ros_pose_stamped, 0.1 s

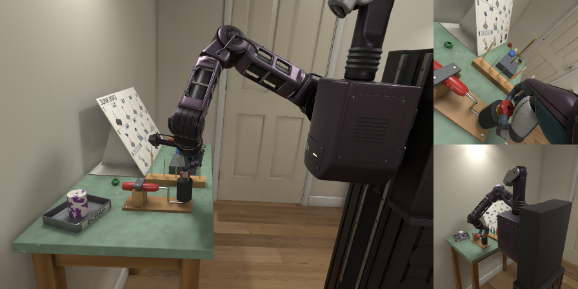R 439 -39 93, 0 0 -100, 5 -100 0, 11, tips 12 24 90, 15 56 92, 5 38 53, -8 36 47, -19 35 42. Base. Camera 338 602 400, 3 -95 -30, -100 -5 7
pose: {position: {x: 0.4386, y: -0.0387, z: 0.0928}, orientation: {x: -1.000, y: -0.026, z: 0.000, w: 0.002}}
gripper: {position: 0.0109}
thumb: {thumb_x: 0.0119, thumb_y: 0.0236, thumb_z: 0.0902}
index: {index_x: 0.0153, index_y: 0.0560, index_z: 0.0915}
middle: {middle_x: 0.0053, middle_y: 0.0380, middle_z: 0.0525}
ring: {ring_x: -0.0081, ring_y: 0.0363, ring_z: 0.0467}
little: {little_x: -0.0186, little_y: 0.0347, little_z: 0.0424}
base: {forward: 0.0000, left: 0.0000, turn_left: 0.000}

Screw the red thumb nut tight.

pose: {position: {x: 0.4387, y: -0.0400, z: 0.0933}, orientation: {x: -0.999, y: 0.053, z: 0.000, w: 0.002}}
gripper: {position: 0.0000}
thumb: {thumb_x: 0.0181, thumb_y: 0.0508, thumb_z: 0.0724}
index: {index_x: 0.0210, index_y: 0.0278, index_z: 0.0705}
middle: {middle_x: 0.0053, middle_y: 0.0381, middle_z: 0.0524}
ring: {ring_x: -0.0082, ring_y: 0.0365, ring_z: 0.0465}
little: {little_x: -0.0184, little_y: 0.0347, little_z: 0.0423}
